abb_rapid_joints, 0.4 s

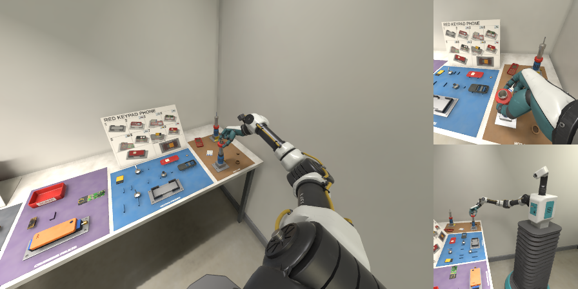R joints 21 66 76 94 -60 14, 515 -539 173, 21 61 -77, 95 -32 0, 22, tips 16 20 124, 16 71 125, 7 45 63, -10 42 56, -22 42 51. Torso joints 344. Base. Head -43 35. Camera 74 -67 638, 57 -56 -59, -69 -73 2
MoveAbsJ [21.0,66.0,76.0,93.7,-60.0,13.8], vmax, fine, tool0;
g_MoveTo 22.5;
Set_thumb [16.2,20.5,124.0];
Set_index [15.8,70.8,125.0];
Set_middle [6.6,45.1,62.8];
Set_ring [-9.9,42.4,55.9];
Set_little [-21.8,41.8,50.9];
Set_torso [343.9];
Set_base [0.0,0.0,0.0];
Set_head [-43.4,34.7];

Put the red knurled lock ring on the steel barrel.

MoveAbsJ [20.1,62.2,72.5,92.8,-58.4,9.2], vmax, fine, tool0;
g_MoveTo 7.3;
Set_thumb [18.1,41.5,119.0];
Set_index [18.2,50.3,119.1];
Set_middle [6.6,44.7,63.0];
Set_ring [-10.0,41.9,56.3];
Set_little [-21.3,41.4,51.3];
